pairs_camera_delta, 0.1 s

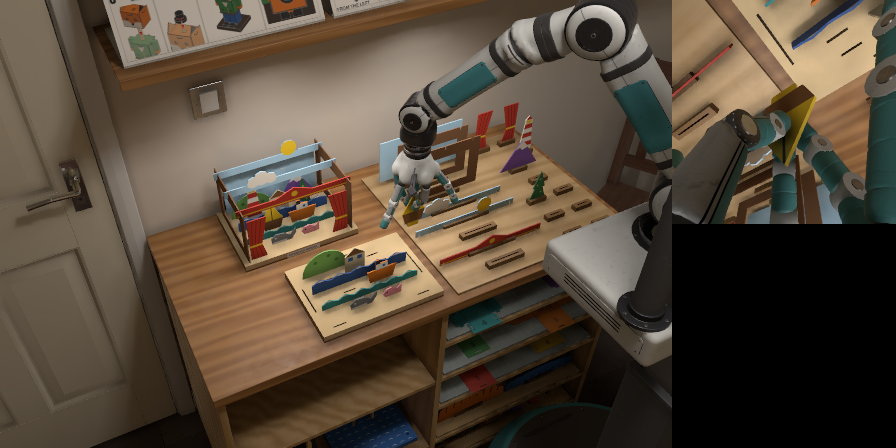R 180 -47 1610, 3 73 68, -43 -60 67, 2, tips 0 -6 146, 95 -31 143, 6 8 149, -6 8 147, -91 -30 145. Base. Camera 1213, -3 -75 -66

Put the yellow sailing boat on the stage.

position x=-53 y=+25 z=-20 rotation rx=-0.2 ry=-0.3 rz=+0.3 grip=-2 thumb thumb_x=+0 thumb_y=+9 thumb_z=-6 index index_x=+5 index_y=-1 index_z=-3 middle middle_x=-7 middle_y=-9 middle_z=-6 ring ring_x=+7 ring_y=-9 ring_z=-6 little little_x=+0 little_y=+0 little_z=+0 | base forward=+0 left=+0 turn_left=+0.0
